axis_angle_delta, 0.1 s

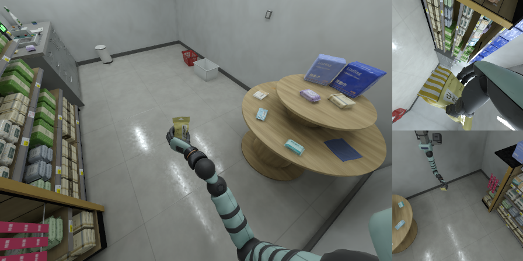R 282 -462 393, 0 -98 -20, 100 0 0, 55, tips 15 10 125, 24 82 126, 5 79 126, -13 76 122, -34 74 109. Base. Head -90 52. Camera 201 -75 917, 0 -62 -79, -100 0 0

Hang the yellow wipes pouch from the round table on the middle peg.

position: 0.0 -0.1 0.0; rotation: -0.07 0.07 1.00 0.1; gripper: 4.0; thumb: 0.0 0.6 0.0; index: 0.0 -0.2 0.0; middle: 0.0 -0.1 0.0; ring: 0.1 -0.2 0.0; little: 0.0 0.0 0.0
base: 1.6 1.5 1.3
